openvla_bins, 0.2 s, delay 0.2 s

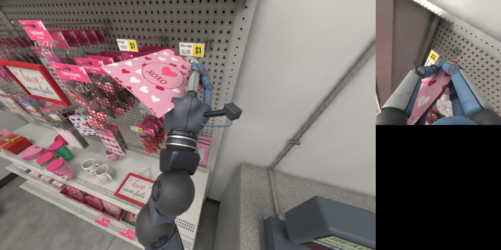R 12 -124 292, 14 -94 31, -18 29 94, 0, tips 0 -8 148, 10 -10 149, 12 7 147, 2 6 142. Base. Camera 1693, 0 -75 -66

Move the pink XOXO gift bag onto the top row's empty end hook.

129 127 130 128 128 128 0 128 128 128 128 128 128 128 128 128 128 128 128 128 128 128
